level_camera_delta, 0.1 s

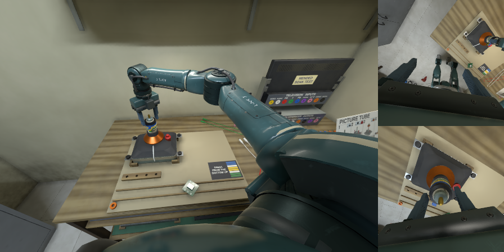R -185 350 486, 0 100 1, 70 -1 71, 61. L -416 17 199, 0 100 0, 82 0 57, 110. Base. Head -34 39. Camera 582, 0 62 78, 100 0 0

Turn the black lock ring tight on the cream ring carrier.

R500500500500446500500 B500500500 E500500
